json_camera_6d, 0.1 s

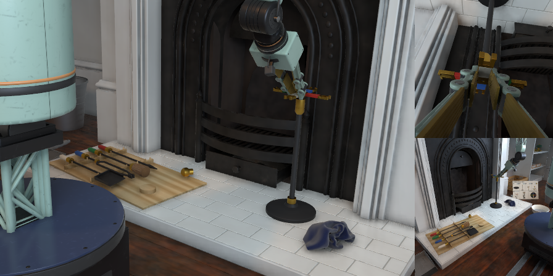R 274 -146 1556, 40 50 77, -81 -20 55, 21. Base. Camera 794, 3 -95 -30
{"arm": {"position": [0.274, -0.146, 1.556], "rotation": [-0.429, 0.844, -0.322, -0.809, -0.200, 0.553], "gripper": 0.021}, "base": [0.000, 0.000, 0.000]}

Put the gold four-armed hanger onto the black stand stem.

{"arm": {"position": [0.274, -0.144, 1.557], "rotation": [-0.426, 0.847, -0.316, -0.809, -0.200, 0.553], "gripper": 0.000}, "base": [0.000, 0.000, 0.000]}
